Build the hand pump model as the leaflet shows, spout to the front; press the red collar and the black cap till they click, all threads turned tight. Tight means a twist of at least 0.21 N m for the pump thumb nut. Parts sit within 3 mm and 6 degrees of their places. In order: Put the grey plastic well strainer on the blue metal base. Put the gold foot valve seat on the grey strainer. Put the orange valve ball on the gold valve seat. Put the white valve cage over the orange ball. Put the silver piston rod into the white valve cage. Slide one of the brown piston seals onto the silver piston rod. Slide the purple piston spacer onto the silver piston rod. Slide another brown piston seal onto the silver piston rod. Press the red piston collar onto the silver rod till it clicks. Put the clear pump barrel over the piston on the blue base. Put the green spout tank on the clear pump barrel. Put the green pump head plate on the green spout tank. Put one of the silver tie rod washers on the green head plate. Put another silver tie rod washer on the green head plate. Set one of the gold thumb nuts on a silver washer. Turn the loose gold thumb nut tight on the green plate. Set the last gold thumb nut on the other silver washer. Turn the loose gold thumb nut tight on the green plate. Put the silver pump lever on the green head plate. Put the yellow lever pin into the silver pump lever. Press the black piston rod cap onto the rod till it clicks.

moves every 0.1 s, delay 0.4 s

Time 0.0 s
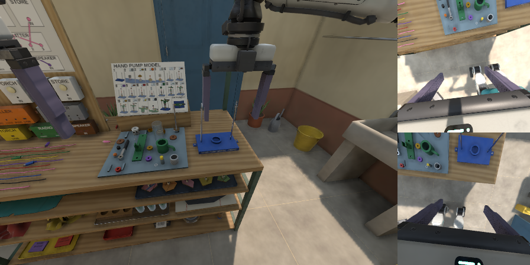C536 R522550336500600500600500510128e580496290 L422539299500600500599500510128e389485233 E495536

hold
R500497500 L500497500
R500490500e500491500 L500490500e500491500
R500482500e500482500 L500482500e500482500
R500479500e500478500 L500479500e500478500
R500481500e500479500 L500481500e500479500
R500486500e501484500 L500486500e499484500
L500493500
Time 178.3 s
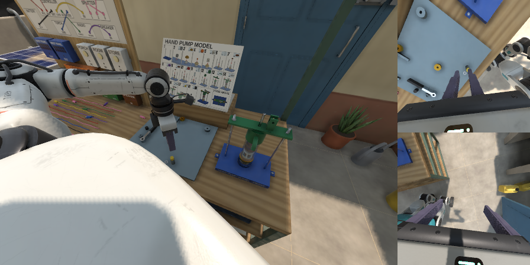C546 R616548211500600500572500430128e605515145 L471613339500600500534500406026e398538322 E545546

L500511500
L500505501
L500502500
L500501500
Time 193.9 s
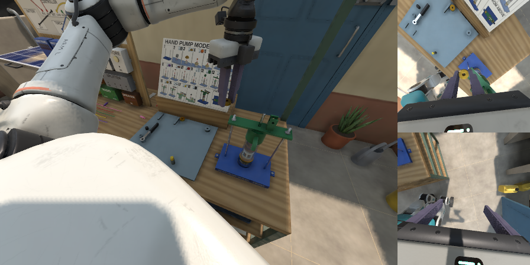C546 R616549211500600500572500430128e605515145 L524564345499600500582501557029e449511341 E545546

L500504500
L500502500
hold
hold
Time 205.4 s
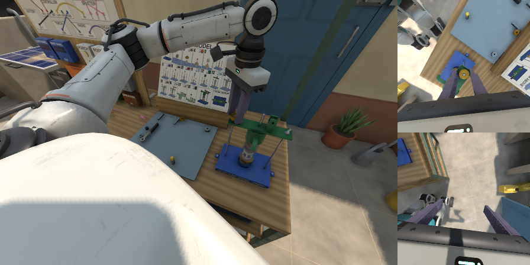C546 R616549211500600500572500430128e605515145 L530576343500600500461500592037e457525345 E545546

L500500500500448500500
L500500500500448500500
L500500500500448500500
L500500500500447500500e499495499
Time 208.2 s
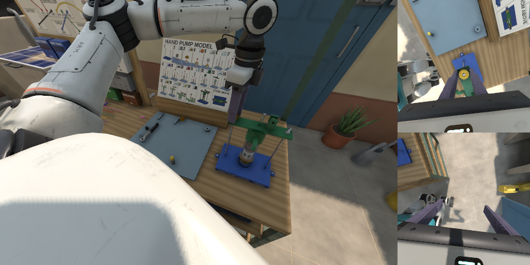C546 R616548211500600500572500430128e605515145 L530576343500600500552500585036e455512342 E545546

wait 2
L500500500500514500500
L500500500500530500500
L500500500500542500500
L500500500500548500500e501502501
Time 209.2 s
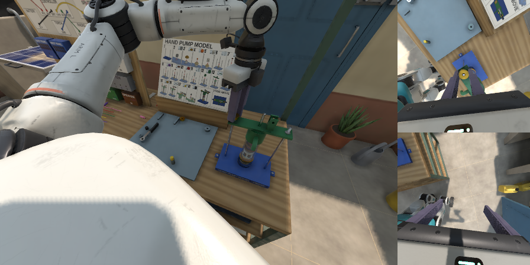C546 R616548211500600500572500430128e605515145 L530576343500600500578500562029e455514342 E545546

L500500500500552500500
L500500500500552500500
L500500500500553500500e501504501
L500500500500553500500
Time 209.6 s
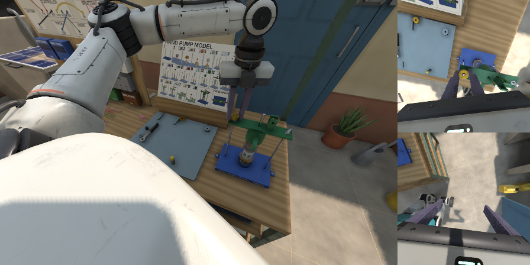C546 R616549211500600500572500430128e605515145 L530577343500600500599500489029e455516343 E545546

L500500500500552500500
L500500500500552500500e500501500
L500500500500553500500
L500500500500553500500
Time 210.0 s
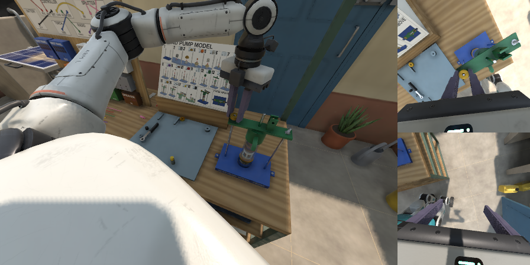C546 R616549211500600500572500430128e605515145 L530576343500600500569500428029e456518343 E545546

L500500500500552500500
L500500500500552500500e500503501
L500500500500552500500
L500500500500552500500
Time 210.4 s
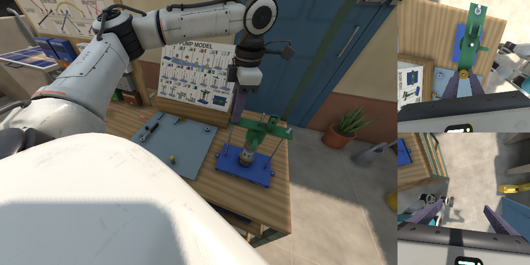C546 R616548211500600500572500430128e605515145 L530576343500600500488500401029e456519344 E545546

L500500500500553500500e500502500
L500500500500553500500
L500500500500552500500
L500500500500552500500
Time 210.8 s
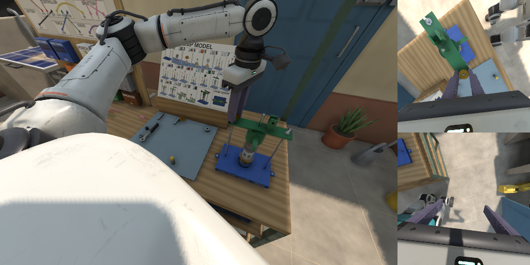C546 R616549211500600500572500430128e605515145 L530577343500600500421500438029e456521344 E545546

L500500500500553500500e500500500
L500500500500553500500
L500500500500552500500
L500500500500550500510
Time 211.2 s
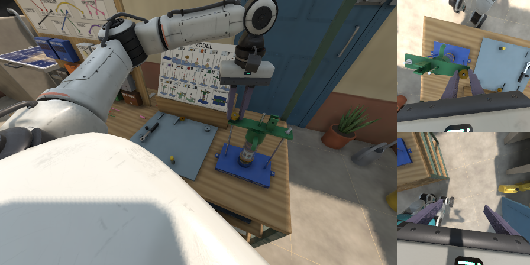C546 R616548211500600500572500430128e605515145 L530576343500600500401500512029e456522344 E545546

L500500500500541500508
L500500500500526500500
L500500500500500500500e499498500
L500500500500476500500e499494499
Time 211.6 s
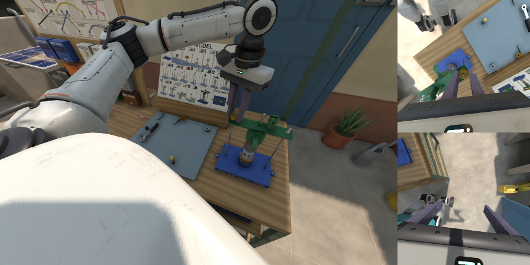C546 R616548211500600500572500430128e605515145 L530576343500600500438500579029e457524345 E545546

L500500500500460500500
L500500500500451500500
L500500500500448500500
L500500500500448500500e499495499
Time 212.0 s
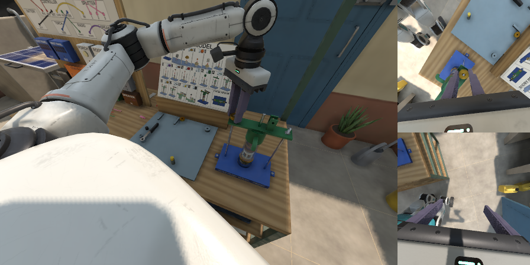C546 R616549211500600500572500430128e605515145 L530577343500600500456500590029e457525345 E545546

L500500500500448500500
L500500500500448500500
L500500500500447500500
L500500500500447500500e499494499
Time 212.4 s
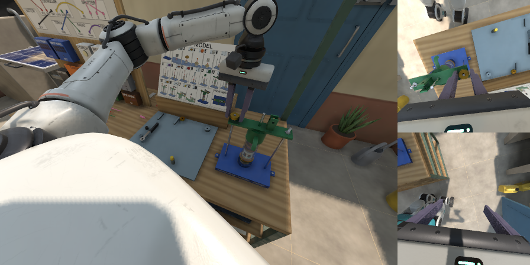C546 R616548211500600500572500430128e605515145 L530576343500600500408500538037e457523345 E545546

L500500500500448500500
L500500500500448500500
L500500500500448500500
L500500500500448500500e500495499
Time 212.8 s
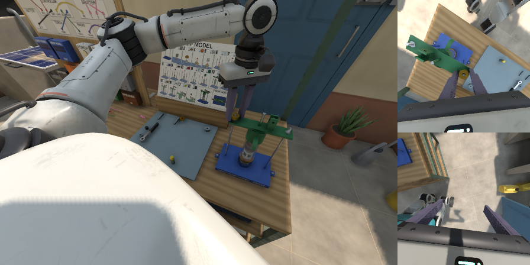C546 R616548211500600500572500430128e605515145 L530576343500600500408500461037e456522344 E545546

L500500500500447500500
L500499499500447500500
L500500499500448500500e500495499
L500500500500448500500
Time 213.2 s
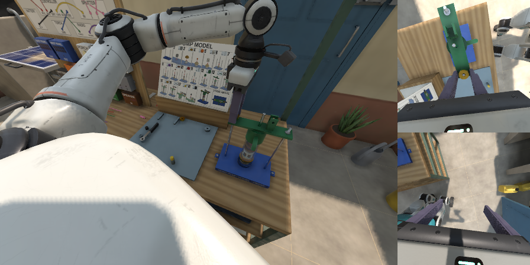C546 R616548211500600500572500430128e605515145 L530576343500600500462500408037e456520344 E545546

L500500500499448500500
L500500500499448500500e499496499
L500500500500448500500
L500500500500447500500
